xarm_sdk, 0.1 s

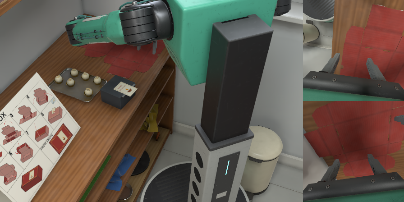R 718 41 955, 14 14 -98, -69 72 1, 75. L 547 58 903, 0 2 -100, 69 73 2, 72. Base. Camera -883 567 1999, 68 -25 -69, -35 -94 -1
right.set_servo_cartesian([718.0, 41.0, 955.2, 179.7, 11.1, -136.2])
right.set_gripper_position(580)
left.set_servo_cartesian([546.5, 58.3, 903.2, 179.1, -0.9, 136.7])
left.set_gripper_position(556)
base.move(0.0, 0.0, 0.0)

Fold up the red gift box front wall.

right.set_servo_cartesian([735.0, 42.6, 908.7, 180.1, 12.4, -133.6])
left.set_servo_cartesian([548.0, 50.7, 866.1, 179.0, -0.6, 136.7])
base.move(0.1, 0.1, 0.0)
